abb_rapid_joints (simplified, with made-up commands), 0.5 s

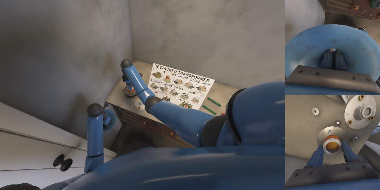R joints -13 39 64 0 -103 -67, 638 -84 100, 0 0 -100, -98 17 0, 57. L joints -12 -3 116 0 -113 151, 400 145 53, 0 0 -100, -65 -76 0, 13. Torso joints 706. Base. Head -17 57. Camera 97 -21 798, 52 -16 -84, -30 -96 0
T_ROB_R: MoveAbsJ [-13.4,38.6,64.3,-0.2,-102.8,-66.7], v10, fine, tool0;
T_ROB_R: g_MoveTo 57.2;
T_ROB_L: MoveAbsJ [-12.2,-2.6,115.7,0.2,-113.1,151.5], v10, fine, tool0;
T_ROB_L: g_MoveTo 13.2;
Set_torso [706.0];
Set_base [0.0,0.0,0.0];
Set_head [-17.2,57.2];

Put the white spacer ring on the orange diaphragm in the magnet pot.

T_ROB_R: MoveAbsJ [-13.4,38.3,62.4,-0.1,-100.6,-66.6], v30, fine, tool0;
T_ROB_R: g_MoveTo 54.6;
T_ROB_L: MoveAbsJ [-12.2,-2.6,115.8,0.2,-113.2,151.4], v10, fine, tool0;
T_ROB_L: g_MoveTo 18.2;
Set_base [0.0,0.1,0.0];
